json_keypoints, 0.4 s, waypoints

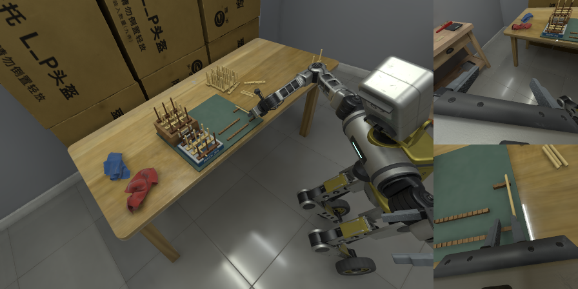R 444 -473 58, 45 -49 -74, -74 -67 0, 22. L 204 335 347, 85 -16 -50, -37 -86 -36, 110. Base. Camera 535 516 912, 10 -67 -74, -99 1 -13
{"right": {"points": [389.9, -413.3, 147.8, 459.3, -458.5, 58.5, 428.1, -486.7, 58.4]}, "left": {"points": [101.9, 354.6, 406.5, 180.2, 279.9, 323.5, 228.3, 391.1, 370.5]}, "base": [0.0, 0.0, 0.000]}

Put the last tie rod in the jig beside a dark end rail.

{"right": {"points": [376.8, -428.8, 144.4, 446.3, -474.6, 55.5, 415.0, -502.6, 55.4]}, "left": {"points": [101.0, 355.0, 406.4, 179.4, 280.3, 323.4, 227.5, 391.6, 370.4]}}
